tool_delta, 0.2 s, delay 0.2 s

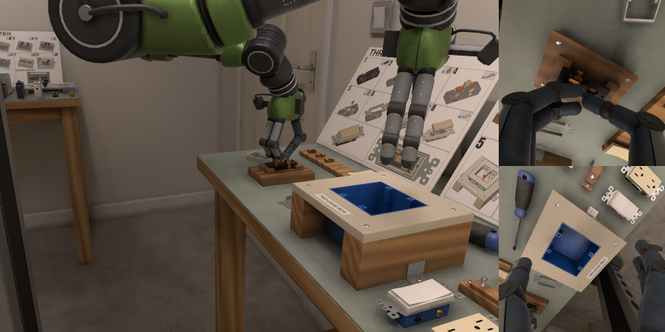R 207 133 514, -1 100 0, -48 -1 -88, 126, tips 0 -75 146, 12 74 147, -12 74 147. L 79 268 847, -1 100 -6, 71 5 70, 0, tips 0 9 129, 12 -8 131, -12 -7 130. Base. Camera 310, 1 32 95, 100 -2 0

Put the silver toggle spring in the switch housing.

R500500500i500500500m500500500 L500500504500500500500t500499500i500501499m500500500 B500500500
